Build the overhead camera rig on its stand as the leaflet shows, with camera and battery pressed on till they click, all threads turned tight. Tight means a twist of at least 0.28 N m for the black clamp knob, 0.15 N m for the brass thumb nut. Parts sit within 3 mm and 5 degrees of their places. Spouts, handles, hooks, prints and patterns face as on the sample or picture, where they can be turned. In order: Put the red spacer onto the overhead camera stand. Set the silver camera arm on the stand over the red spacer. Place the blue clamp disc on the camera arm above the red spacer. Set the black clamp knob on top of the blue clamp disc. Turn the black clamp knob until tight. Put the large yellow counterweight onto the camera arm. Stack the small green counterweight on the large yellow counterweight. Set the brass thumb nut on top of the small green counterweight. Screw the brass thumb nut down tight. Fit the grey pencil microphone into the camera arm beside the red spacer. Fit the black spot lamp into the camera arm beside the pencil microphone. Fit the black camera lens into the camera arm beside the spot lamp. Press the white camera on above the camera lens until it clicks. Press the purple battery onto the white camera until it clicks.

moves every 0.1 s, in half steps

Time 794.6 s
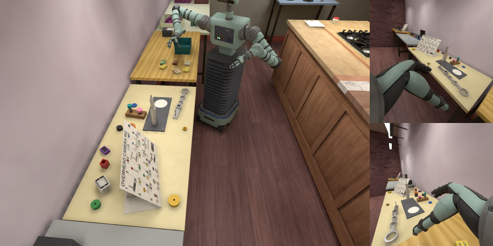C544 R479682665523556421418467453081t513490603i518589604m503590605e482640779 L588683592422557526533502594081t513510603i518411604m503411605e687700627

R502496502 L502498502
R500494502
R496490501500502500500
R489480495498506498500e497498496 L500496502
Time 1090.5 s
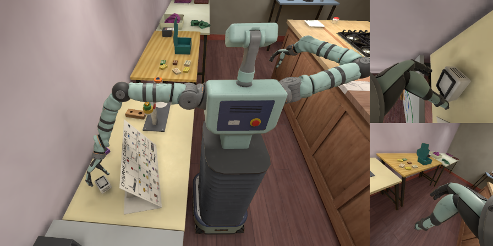C544 R638650532460591495487500599071t513497605i517581605m503581605e695613447 L388732383531588465575500566078t513506605i518415606m503416606e430632435

L502526500
L502526500
L500524500t500497500i500503500m500499500
L500522500t500494501i500503501m500501500
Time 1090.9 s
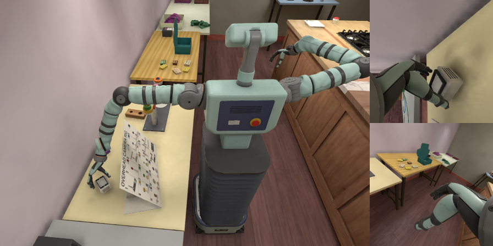C544 R638650532460591495487500599071t513497605i517581605m503581605e695613447 L388738383532588465575500566075t513504605i518417606m503416606e429638434

L502520498t500499500i500501500
L502516498t500497499i500503499m500504499
L502512500t500498499i500502499
Li500503500m500505500
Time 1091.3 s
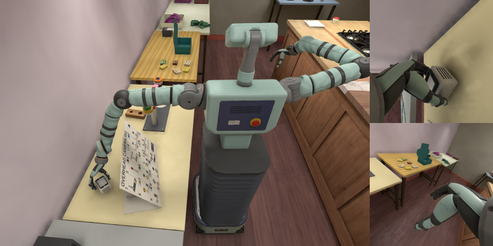C544 R638650532460591495487500599071t513497605i517581605m503581605e695613447 L388742383531588465575500566068t513500604i518420605m503419605e429642433

Lt500495500i500503500m500503500
Lt500487501i500509501m500506500
Lt500495500i500504500
Lt500496500i500503500m500505500
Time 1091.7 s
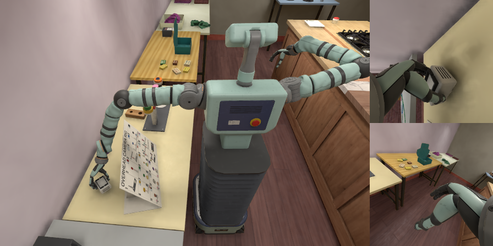C544 R638651532460591495487500599071t513497605i517581605m503581605e695613447 L388742383531588465575500566056t513494605i517425606m503426605e429642434

Lt500503499i500497499m500505500
Lt500501500i500498500m500500501
Lt500492500i500504500m500502500
Lt500482499i500511500m500505499
Lt501476498i500515500m500507499
Lt501479497m500508499
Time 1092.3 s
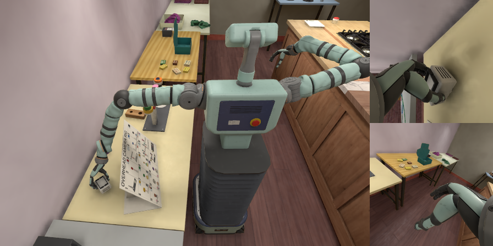C544 R638650532460591495487500599071t513497605i517581605m503581605e695613447 L388742383531588465575500566053t513492605i518427606m503426605e429642434

Lt501478497i500514499m500510499
hold
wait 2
L502480498
L502460498
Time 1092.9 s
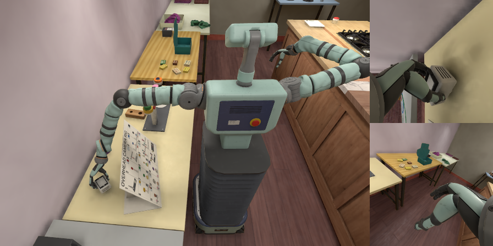C544 R638650532460591495487500599071t513497605i517581605m503581605e695613447 L388740383531588465575500566052t513492605i518427606m503427605e429641434

L500436500
L500414500
L502398500
L502392500
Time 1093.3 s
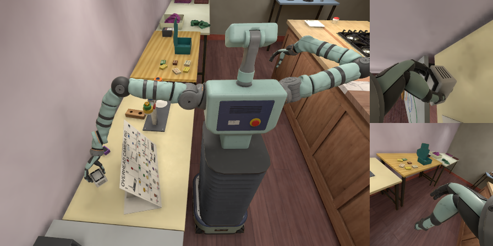C544 R638650532460592495487500599071t513497605i517581605m503581605e695613447 L388721383531588465575500566052t513492605i518427606m503427605e431626436

L502388500
L502388500
L502390500
L502398500e532432500
